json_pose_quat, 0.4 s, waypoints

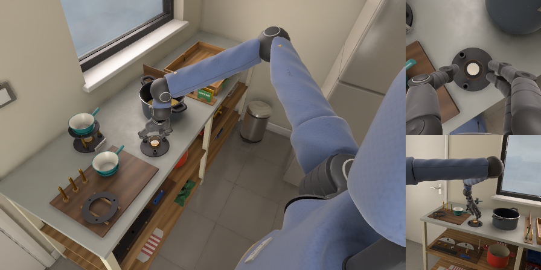R 802 -389 951, 38 -16 -91, -42 -91 -1, 62, tips 0 -43 177, 15 42 178, -15 41 178. Base. Camera 178 181 1825, 36 -59 -72, -80 -59 8
{"arm": {"position": [0.802, -0.389, 0.951], "rotation": [0.040, 0.954, -0.214, 0.207], "gripper": 0.062, "thumb": [0.000, -0.043, 0.177], "index": [0.015, 0.042, 0.178], "middle": [-0.015, 0.041, 0.178]}, "base": [0.000, 0.000, 0.000]}

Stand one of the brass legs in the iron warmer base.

{"arm": {"position": [0.803, -0.334, 0.968], "rotation": [0.031, 0.931, -0.193, 0.309], "gripper": 0.032, "thumb": [0.000, -0.027, 0.177], "index": [0.015, 0.026, 0.179], "middle": [-0.015, 0.025, 0.178]}}
